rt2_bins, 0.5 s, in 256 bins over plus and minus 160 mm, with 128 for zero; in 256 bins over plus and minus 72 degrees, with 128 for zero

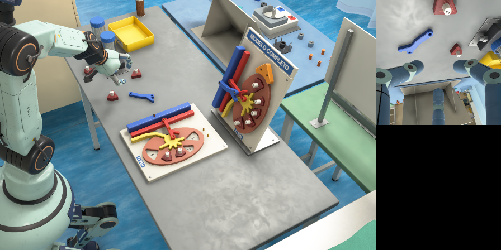R 271 334 136, 41 41 -82, -1 90 44, 50, tips 0 -33 147, 29 17 147, -29 17 147. Base. Camera 269 -864 1104, 14 67 -73, 98 -20 0

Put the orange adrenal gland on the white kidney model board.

0 128 128 128 128 128 128 165 128 128 128 128 128 128 128 128 128 79 193 128
